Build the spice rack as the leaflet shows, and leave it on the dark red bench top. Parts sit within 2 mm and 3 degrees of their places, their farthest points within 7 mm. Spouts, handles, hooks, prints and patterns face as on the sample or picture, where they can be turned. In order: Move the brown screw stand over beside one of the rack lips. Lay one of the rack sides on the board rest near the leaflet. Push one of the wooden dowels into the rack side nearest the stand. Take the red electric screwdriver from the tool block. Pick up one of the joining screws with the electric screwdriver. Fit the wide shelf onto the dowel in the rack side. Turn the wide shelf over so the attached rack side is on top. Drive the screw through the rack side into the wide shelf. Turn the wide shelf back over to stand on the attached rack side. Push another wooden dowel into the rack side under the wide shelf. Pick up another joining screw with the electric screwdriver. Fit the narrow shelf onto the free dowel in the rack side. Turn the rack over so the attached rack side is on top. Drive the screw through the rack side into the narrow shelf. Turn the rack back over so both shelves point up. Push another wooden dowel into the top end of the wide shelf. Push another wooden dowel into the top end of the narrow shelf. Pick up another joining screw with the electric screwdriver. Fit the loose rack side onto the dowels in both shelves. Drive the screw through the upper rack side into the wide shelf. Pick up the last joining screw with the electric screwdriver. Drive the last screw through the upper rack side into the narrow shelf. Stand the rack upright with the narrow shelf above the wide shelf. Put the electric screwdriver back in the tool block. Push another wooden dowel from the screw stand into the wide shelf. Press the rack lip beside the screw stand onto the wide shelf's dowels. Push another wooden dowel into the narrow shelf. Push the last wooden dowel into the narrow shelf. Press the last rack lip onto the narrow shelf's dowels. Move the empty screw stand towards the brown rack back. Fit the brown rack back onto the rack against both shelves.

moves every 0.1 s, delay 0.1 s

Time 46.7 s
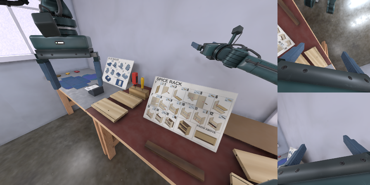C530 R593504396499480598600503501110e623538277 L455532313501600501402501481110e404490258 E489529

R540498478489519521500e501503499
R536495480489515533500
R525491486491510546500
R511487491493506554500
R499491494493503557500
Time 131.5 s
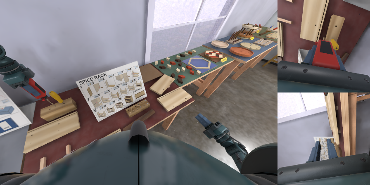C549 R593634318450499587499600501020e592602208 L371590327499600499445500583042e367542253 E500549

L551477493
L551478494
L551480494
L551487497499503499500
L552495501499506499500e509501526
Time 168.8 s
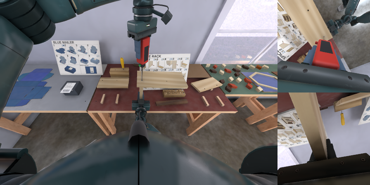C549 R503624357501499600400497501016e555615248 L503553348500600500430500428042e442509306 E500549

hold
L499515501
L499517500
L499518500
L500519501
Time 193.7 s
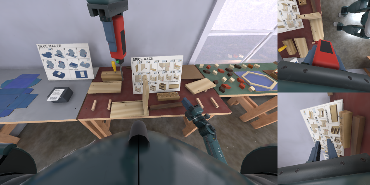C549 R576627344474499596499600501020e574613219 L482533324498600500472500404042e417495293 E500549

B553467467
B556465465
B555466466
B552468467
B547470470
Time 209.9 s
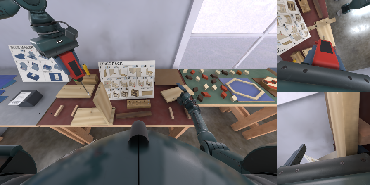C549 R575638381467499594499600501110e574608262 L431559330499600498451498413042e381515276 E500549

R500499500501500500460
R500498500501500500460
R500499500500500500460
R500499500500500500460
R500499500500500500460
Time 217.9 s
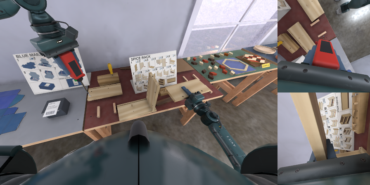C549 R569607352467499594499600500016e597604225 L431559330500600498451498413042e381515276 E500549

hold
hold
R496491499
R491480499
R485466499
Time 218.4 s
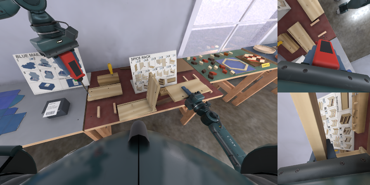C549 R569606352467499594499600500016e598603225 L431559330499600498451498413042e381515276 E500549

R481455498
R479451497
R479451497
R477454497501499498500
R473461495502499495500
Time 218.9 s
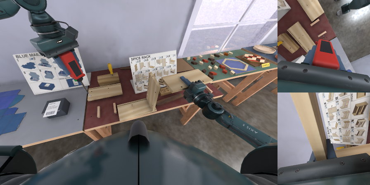C549 R558584350467499594499600500016e622579239 L431559330499600498451498413042e381515276 E500549

R465474492504500488500
R458488490507500482500
R451498488509500478500
R448503487509500475500
R448505487509500474500
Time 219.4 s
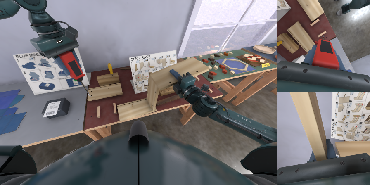C549 R539573346467500594523597509016e620579253 L431559330499600498451498413042e381515276 E500549

R450508489509500474500
R455518493509500474500
R461527496509500474500
R466534499509500474500
R469538501509500473500e473513512
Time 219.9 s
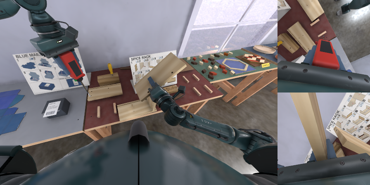C549 R513581342468500595566572522016e602593266 L431559330499600498451498413042e381515276 E500549

R470540502509501473500e473511512
R469541503509501473500
R469540502508500474500
R471539502508500474500
R476535501507500479500
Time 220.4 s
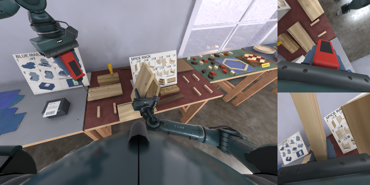C549 R496603343470499595592527529016e586599272 L431559330499600498451498413042e381515276 E500549

R483529501505500485500
R490521500502500491500
R497513500
R500507500500500500500
hold
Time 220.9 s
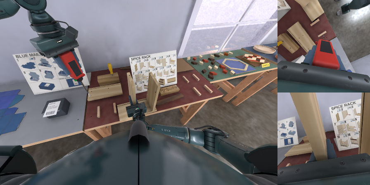C549 R488617344470500595595500530016e576602273 L431559330499600498451498413042e381515276 E500549

hold
hold
hold
R500500500500501500500
R500502500
R500504500
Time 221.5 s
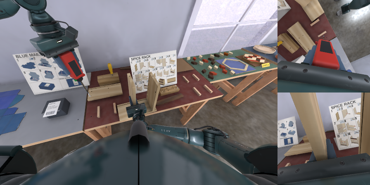C549 R488618344471500596596501529016e576603273 L431559330499600498451498413042e381515276 E500549

R500505501
R500505501
R500505500500500499500
R500505500
R500505500
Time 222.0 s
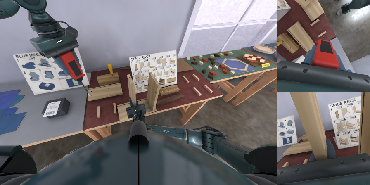C549 R488621344471500596596500529016e575603272 L431559330499600498451498413042e381515276 E500549

R501505500
R500503499
R500503500
hold
hold
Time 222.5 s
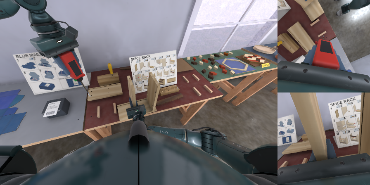C549 R488622344471499596596500529016e574604272 L431559330499600498451498413042e381515276 E500549

hold
R500503500
R500506500e499498502
R500509500499500500500
R500512500
R500515500498500500500
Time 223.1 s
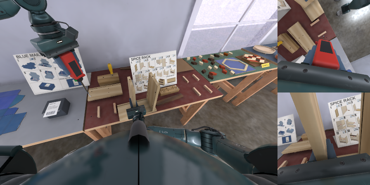C549 R488624344471499596596500529016e574603273 L431560330499600499451498413042e381515277 E500549

R500517500
R500519500
R500519500497500499500
R500518500
R501518500
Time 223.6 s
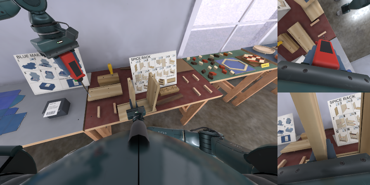C549 R488626345472499596596500528016e572604273 L431559330499600499451499413042e381516277 E500549

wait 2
R501514500498499500500
R501510500
R503503500498500502500
R506495501498500505500
R511487502497500510500
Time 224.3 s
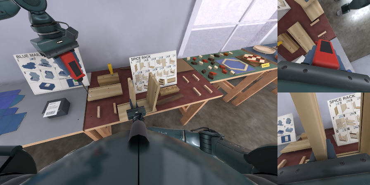C549 R488626344471500596596501529016e574604272 L431560330500600498451498413042e381515276 E500549

R516480504496501515500
R514483504497501513500
R509488503498501509500
R505493501499501506500
R502497500
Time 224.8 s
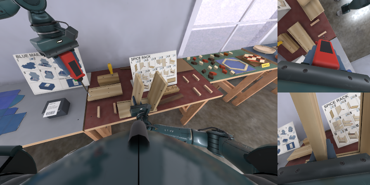C549 R494619346472500596594519528016e580602271 L431559330499600498451498413042e381515276 E500549

hold
hold
hold
R500499500500500503500
R502497501500500505500
R506493502499501508500
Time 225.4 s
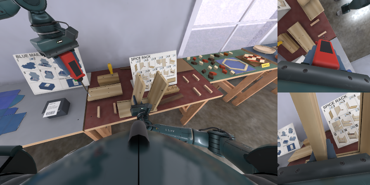C549 R494619346472500596594520528016e580602271 L431560330499600498451498413042e381515276 E500549

R512489504497501513500
R519484506496500518500
R524482508495500521500
R526483509494500523500e523490497
R528485509494500523500
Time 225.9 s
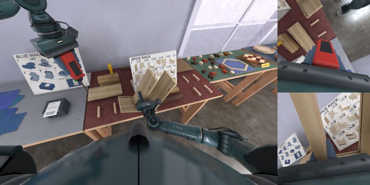C549 R505611350472500596585547525016e590598270 L431560330499600498451498413042e381515276 E500549

R530487509494500523500
R532491509494501523500
R532494509494501522500
R532497509493500521500
R533499509493500521500
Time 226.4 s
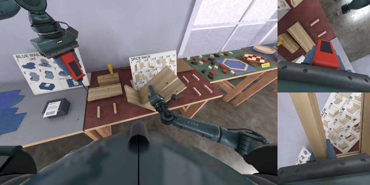C549 R520605354471498596563575520016e600594266 L431560330499600498451498413042e381515276 E500549

R534501506496500520500
R535501500499500518500
R534500494503500517500e517493482
R533498488507500517500
R530494486509499517500
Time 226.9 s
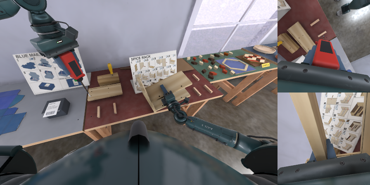C549 R539606354472490595530594518016e610590257 L431559330499600498451498413042e381515276 E500549

R525494486509498517500
R517492490506498518500
R507490495501497519500
R498484499498496520500
R492480500497495519500
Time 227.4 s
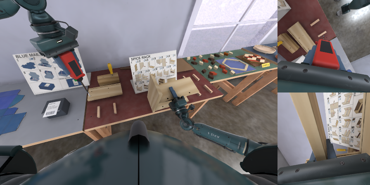C549 R548603349473474593497597526016e614588251 L431559330499600498451498413042e381515276 E500549

R487478500496495519500
R485478500495495519500
R483477499495495520500
R480479499494495520500
R478484500494495519500
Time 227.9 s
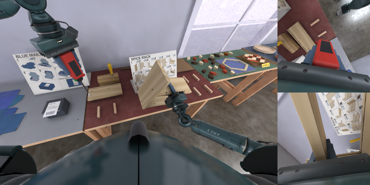C549 R540593349474475593462591514016e613588252 L431559330499600498451498413042e381515276 E500549

R478488500494495519500e490508508
R477495500493495520500
R475502499492495520500
R475505499492496519500
R476506499491496519500
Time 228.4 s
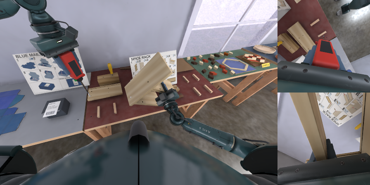C549 R527592349474480594430572496016e604596255 L431559330499600498451498413042e381515276 E500549

R477505500491496519500
R477504500491496519500
R478505499491497519500
R480508499491498520500
R483512499491498520500
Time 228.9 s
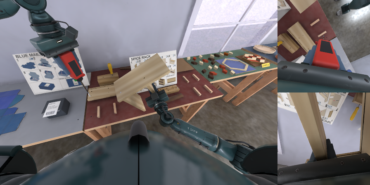C549 R516595349473487595413547482016e595602256 L431559330499600498451498413042e381515276 E500549

R484514499490497519500e486507499
R487519499490498519500
R489523499490499519500
R492527499490499517500
R494525499492499515500
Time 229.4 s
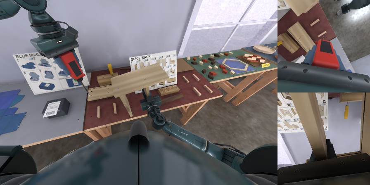C549 R508607349474496596404512474016e586607254 L431560330499600498451498413042e381515276 E500549

R497521499495499511500
R498515500497500506500
R499509500499500503500
R500504499
R500501499
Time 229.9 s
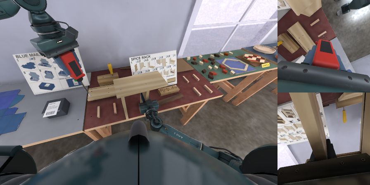C549 R507617349473499596404499473016e582609252 L431560330499600498451498413042e381515276 E500549

hold
hold
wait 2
R501501499500499502500
R501501499500498502500
R501501499500497502500
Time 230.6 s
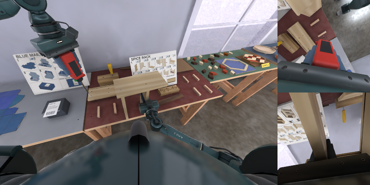C549 R507617350473499596404499473016e582609252 L431560330499600498451498413042e381515276 E500549

R501501500500496502500
hold
hold
hold
hold
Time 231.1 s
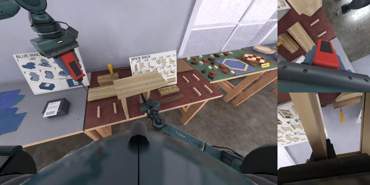C549 R507617350468499595405499468016e585608253 L431560330499600498451498413042e381515276 E500549

hold
hold
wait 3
R501501499500498502500
R501501499500497502500
R501501499500497502500
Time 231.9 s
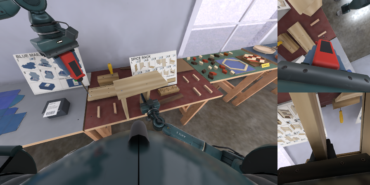C549 R507617349466499594406499466016e586608253 L431560330500600498451498413042e381515276 E500549

R501501500500497502500
R501501500
R501501500500499502500
hold
hold
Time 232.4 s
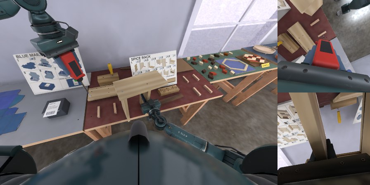C549 R507617349463499593407499463016e587607253 L431560330499600498451498413042e381515276 E500549

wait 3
R501501500500499502500
R501501499500498502500
R501501499500496502500
R501501499500496502500
hold
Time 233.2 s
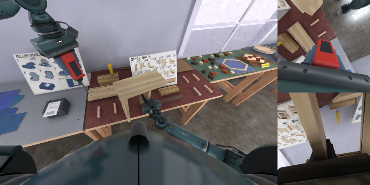C549 R507617349460499592408499460016e589606253 L431560330500600498451498413042e381515276 E500549

R501501500500499502500
hold
hold
hold
hold
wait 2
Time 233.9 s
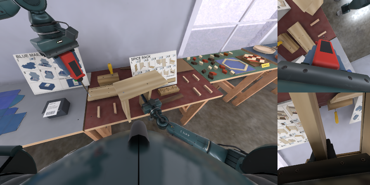C549 R507617349458499591409498458016e589606254 L431560330499600498451498413042e381515276 E500549

R501501500500499502500
R501501500500497502500
R501501499500496502500
R501501499500497502500
R501501499500498502500
hold
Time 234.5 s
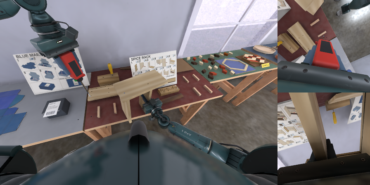C549 R507617349454498589411498454016e591605254 L431560330499600498451498413042e381515276 E500549

R501501500
hold
hold
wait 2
L507500496
L515501491500499500500
